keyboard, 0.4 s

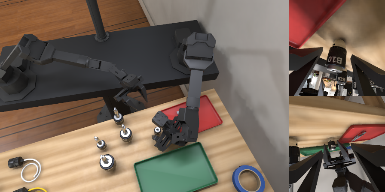R -43 784 400, 59 57 -58, 70 0 71, 54. L 23 833 292, -52 76 39, -60 0 -80, 54. Camera 865, -3 87 49, 100 4 0

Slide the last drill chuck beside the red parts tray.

L> a1 w1 x29
